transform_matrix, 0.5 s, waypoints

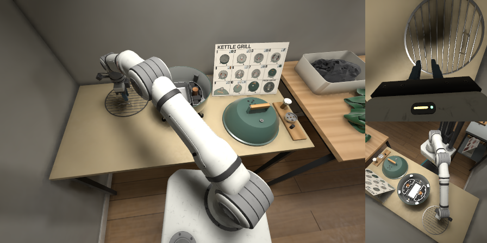R 569 510 834, 1 0 -100, 98 19 1, 26. Camera -6 154 1490, 54 3 -84, 6 -100 0
matrix: -0.188 0.982 0.007 0.569 0.982 0.188 -0.002 0.510 -0.003 0.006 -1.000 0.834; gripper: 0.026

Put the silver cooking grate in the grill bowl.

matrix: -0.179 0.984 0.005 0.567 0.984 0.179 0.006 0.510 0.005 0.006 -1.000 0.758
